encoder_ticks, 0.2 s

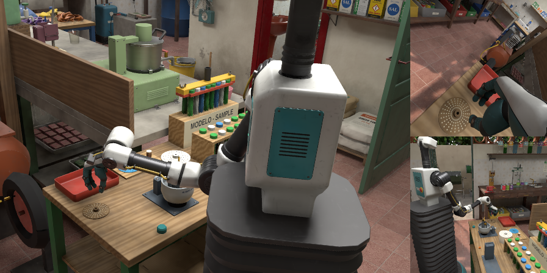R joints 18 5 83 -13 -70 29, 536 -311 85, -3 1 -100, 88 -48 -3, 25, tips 15 27 124, 25 67 125, 5 67 126, -10 40 63, -21 38 57. Torso joints 447. Base. Camera 109 880 881, 6 -90 -43, -99 -10 6
2258,2102,2992,1904,1251,2382,25,15,27,124,25,67,125,5,67,126,-10,40,63,-21,38,57,447,0,0,2048

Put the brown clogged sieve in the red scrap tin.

2242,2091,2925,1919,1351,2346,26,15,26,124,25,67,125,6,67,126,-10,40,65,-21,39,58,447,0,0,2048
